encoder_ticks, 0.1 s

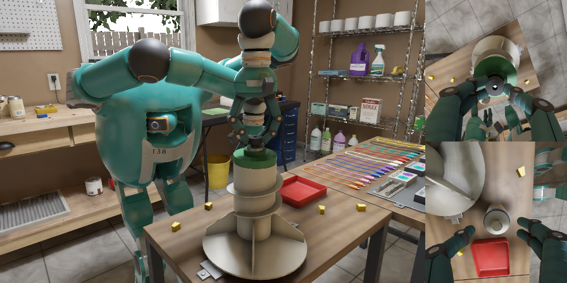R joints 133 19 -96 87 -72 70 91, 407 135 124, -1 0 -100, -100 0 1, 72, tips 0 -45 145, 12 44 146, -12 44 146. L joints 129 38 -75 71 -76 100 -53, 551 10 289, -1 0 -100, -44 -90 0, 22, tips 0 20 145, 12 -20 146, -12 -19 146. Torso joints 387. Base. Camera 993 -393 459, -80 53 -29, 56 83 -3
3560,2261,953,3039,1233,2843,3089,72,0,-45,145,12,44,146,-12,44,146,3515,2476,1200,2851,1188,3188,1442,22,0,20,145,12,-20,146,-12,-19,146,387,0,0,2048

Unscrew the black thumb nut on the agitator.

3558,2260,953,3038,1232,2842,3088,73,0,-46,145,12,45,146,-12,44,146,3537,2475,1158,2840,1214,3164,1765,7,0,5,140,12,-8,142,-12,-9,143,388,0,0,2048
